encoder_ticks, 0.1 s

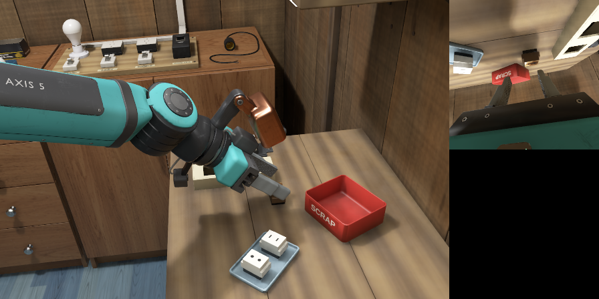R joints 8 -15 133 -53 26 69, 588 -157 862, 61 -45 -66, 59 81 0, 55. Camera 137 -481 1290, 60 58 -55, 66 -75 -6
2144,1876,3561,1448,2347,2829,55

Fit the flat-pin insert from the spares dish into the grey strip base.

2217,1842,3568,1736,2277,2441,55
